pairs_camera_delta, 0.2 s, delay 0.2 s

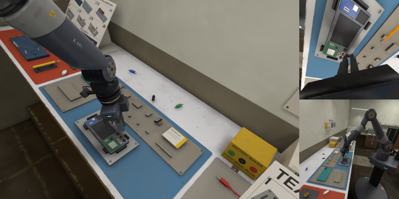R -94 88 604, 16 75 65, 1 -66 75, 10. Base. Camera 522, 14 -75 -65

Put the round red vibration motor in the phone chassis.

position x=-11 y=+12 z=+2 rotation rx=-0.2 ry=+1.7 rz=-2.1 grip=-3 | base forward=+0 left=+0 turn_left=+0.0
